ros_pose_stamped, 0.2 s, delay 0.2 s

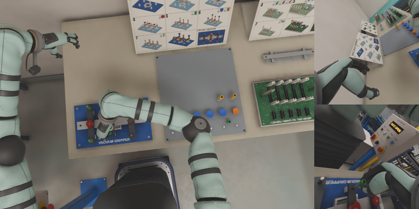R 387 60 105, 0 0 -100, -71 71 0, 5, tips 14 30 104, 20 50 106, 5 46 104. L 662 123 296, 0 0 -100, -49 87 0, 50, tips 13 -8 105, 20 -71 106, 5 -71 106. Base. Camera 308 -125 1042, 17 -2 -99, -15 -99 0
right_pose: {position: {x: 0.3869, y: 0.0605, z: 0.1049}, orientation: {x: 0.383, y: -0.924, z: 0.001, w: 0.003}}
right_gripper: {position: 0.0050}
right_thumb: {thumb_x: 0.0139, thumb_y: 0.0300, thumb_z: 0.1042}
right_index: {index_x: 0.0201, index_y: 0.0495, index_z: 0.1057}
right_middle: {middle_x: 0.0054, middle_y: 0.0455, middle_z: 0.1036}
left_pose: {position: {x: 0.6620, y: 0.1233, z: 0.2958}, orientation: {x: -0.253, y: 0.968, z: 0.000, w: 0.002}}
left_gripper: {position: 0.0500}
left_thumb: {thumb_x: 0.0126, thumb_y: -0.0081, thumb_z: 0.1046}
left_index: {index_x: 0.0203, index_y: -0.0706, index_z: 0.1055}
left_middle: {middle_x: 0.0054, middle_y: -0.0707, middle_z: 0.1056}
base: {forward: 0.0000, left: 0.0000, turn_left: 0.000}

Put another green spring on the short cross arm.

right_pose: {position: {x: 0.3880, y: 0.0609, z: 0.0906}, orientation: {x: 0.383, y: -0.924, z: 0.002, w: 0.009}}
right_gripper: {position: 0.0000}
right_thumb: {thumb_x: 0.0168, thumb_y: 0.0394, thumb_z: 0.1010}
right_index: {index_x: 0.0182, index_y: 0.0398, index_z: 0.1020}
right_middle: {middle_x: 0.0054, middle_y: 0.0465, middle_z: 0.1036}
left_pose: {position: {x: 0.6621, y: 0.1235, z: 0.2957}, orientation: {x: -0.253, y: 0.968, z: 0.000, w: 0.002}}
left_thumb: {thumb_x: 0.0127, thumb_y: -0.0078, thumb_z: 0.1046}
left_index: {index_x: 0.0203, index_y: -0.0712, index_z: 0.1055}
left_middle: {middle_x: 0.0054, middle_y: -0.0712, middle_z: 0.1057}
